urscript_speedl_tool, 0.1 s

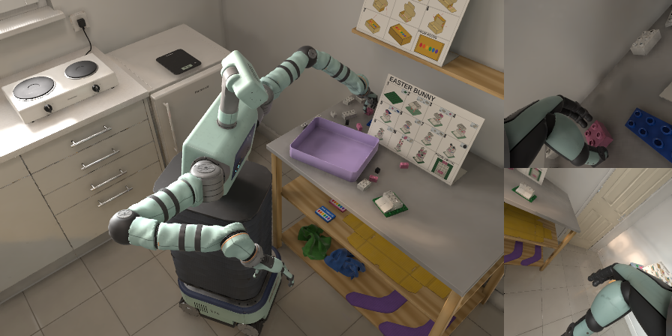R 8 1085 667, 0 100 0, 98 0 -19, 81, tips 13 -10 103, 18 89 104, 3 90 105. L 498 1271 1683, 0 100 0, -77 0 -63, 43, tips 13 -12 104, 17 -69 106, 3 -67 105. Base. Camera 1298, -3 70 72, 100 5 0

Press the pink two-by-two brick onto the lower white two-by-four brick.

speedl(in_tool([0.000, 0.000, 0.000, 0.00, 0.00, 0.00]), a=5) # right
rq_move(0) # right
set_thumb([0.000, 0.000, 0.000]) # right
set_index([0.000, 0.000, 0.000]) # right
set_middle([0.000, 0.000, 0.000]) # right
speedl(in_tool([0.001, 0.000, 0.016, -0.01, 0.00, 0.04]), a=5) # left
rq_move(143) # left
set_thumb([0.001, -0.022, 0.000]) # left
set_index([0.000, 0.015, 0.000]) # left
set_middle([0.000, 0.013, 0.000]) # left
set_base([0.000, 0.000, 0.00])
